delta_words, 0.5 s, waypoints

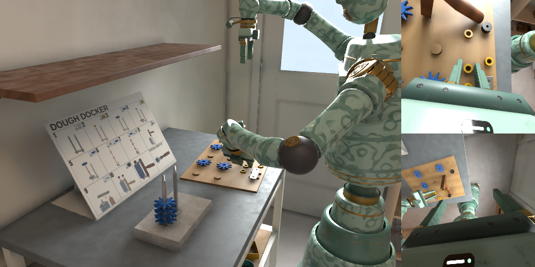R 189 191 1360, 0 100 0, 36 0 93, 110. L 161 528 1066, 33 77 55, 86 -1 -51, 27. Base. Camera 552, 0 36 93, 100 1 0

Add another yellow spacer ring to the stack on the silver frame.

R right 0 L left 5 up 16 near 6 ccw 1 close 15 B500500500
